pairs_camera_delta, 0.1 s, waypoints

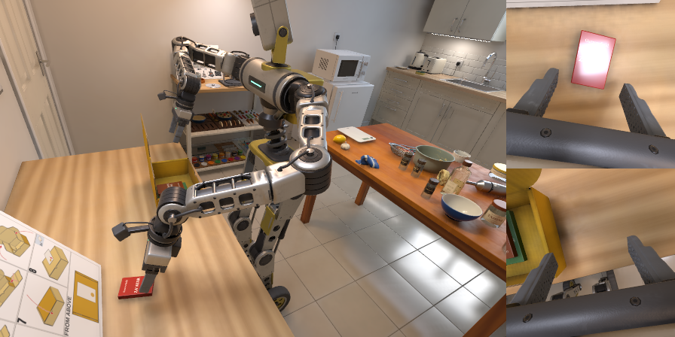R -315 -136 1057, -40 84 36, -41 -52 75, 84. L -247 241 620, -43 80 42, -18 -54 82, 74. Base. Camera 1466, 10 -85 -53

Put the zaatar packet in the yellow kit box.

R: position x=+1 y=+0 z=-1 rotation rx=+0.1 ry=+0.0 rz=+0.0 | L: position x=-22 y=+15 z=+9 rotation rx=+0.0 ry=+0.0 rz=+0.0 | base forward=+0 left=+0 turn_left=+0.0
